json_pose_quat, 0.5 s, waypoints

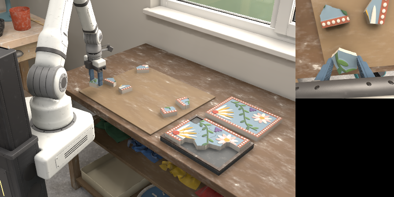R 491 125 69, 0 0 -100, -30 -95 0, 55. Base. Camera -742 -825 873, 76 41 -51, 48 -88 1
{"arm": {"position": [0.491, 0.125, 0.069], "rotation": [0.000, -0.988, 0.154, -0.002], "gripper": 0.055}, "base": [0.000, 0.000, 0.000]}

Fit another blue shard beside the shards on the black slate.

{"arm": {"position": [0.440, -0.059, 0.081], "rotation": [0.000, -0.999, 0.046, -0.001], "gripper": 0.043}}
